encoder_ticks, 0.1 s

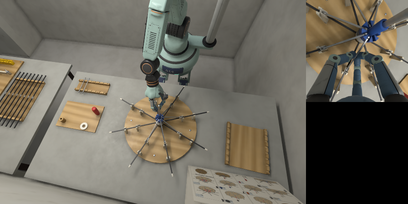R joints 14 10 136 88 18 -30, 400 -40 100, 43 17 -89, 37 -93 0, 2, tips 0 -11 147, 6 5 146, -7 5 145. Torso joints 203. Base. Camera 793 63 929, -46 -14 -88, -20 98 -5
2212,2166,3593,3047,2251,1712,2,0,-11,147,6,5,146,-7,5,145,203,0,0,2048

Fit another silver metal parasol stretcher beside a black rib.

2212,2166,3593,3047,2251,1712,4,0,-13,147,8,6,146,-9,6,145,203,0,0,2048
